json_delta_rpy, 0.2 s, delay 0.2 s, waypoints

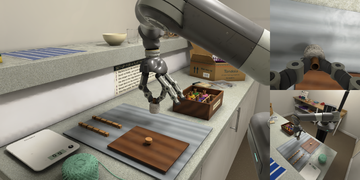R 500 -244 131, -7 1 -100, -98 18 8, 12, tips 0 -19 176, 30 113 166, 0 16 178, -30 112 167. Base. Camera 285 567 442, 33 -89 -31, -94 -35 -1

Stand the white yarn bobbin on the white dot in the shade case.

{"arm": {"position": {"x": -42.3, "y": -58.4, "z": 40.0}, "rotation": {"roll": 0.3, "pitch": 1.2, "yaw": 6.8}, "grip": 0.00, "thumb": {"thumb_x": 0.0, "thumb_y": 2.7, "thumb_z": -1.7}, "index": {"index_x": 0.0, "index_y": -3.6, "index_z": 2.5}, "middle": {"middle_x": 0.0, "middle_y": -4.9, "middle_z": -1.9}, "ring": {"ring_x": 0.0, "ring_y": -3.8, "ring_z": 2.1}}}
